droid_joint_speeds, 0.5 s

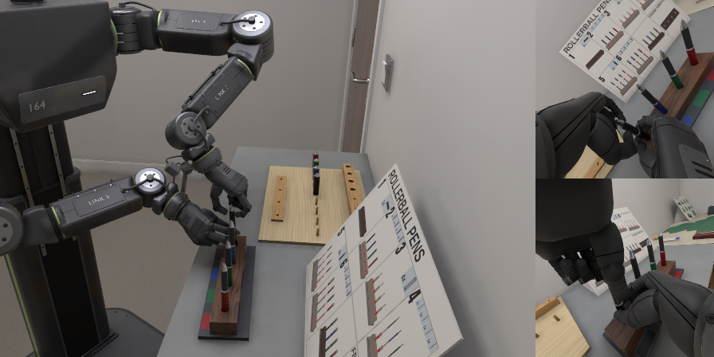R joints 20 7 -69 96 -37 -64 138, 468 122 72, 49 69 -53, 81 -58 0, 7, tips 13 29 105, 20 48 106, 6 50 105, -9 36 47, -18 35 43. L joints 93 32 -124 120 39 -79 120, 466 123 112, 0 4 -100, -96 -29 -1, 8, tips 15 -25 90, 15 -54 91, 5 -37 57, -8 -35 49, -18 -34 44. Torso joints 798. Base. Camera 978 -480 616, -51 73 -46, 81 58 2

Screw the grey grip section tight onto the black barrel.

[0.00, 0.00, 0.00, -0.01, -0.01, 0.00, 0.00, 1.00, 0.000, 0.000, 0.000, 0.000, 0.000, 0.000, 0.000, 0.000, 0.000, 0.000, 0.000, 0.000, 0.000, 0.000, 0.000, 0.29, -0.40, -0.32, -0.13, 0.49, 0.00, 0.68, 0.89, 0.000, 0.002, 0.000, 0.000, 0.000, 0.000, 0.000, 0.002, 0.007, 0.000, -0.001, 0.004, 0.002, 0.001, 0.004, 0.002, 0.000, 0.000, 0.000]
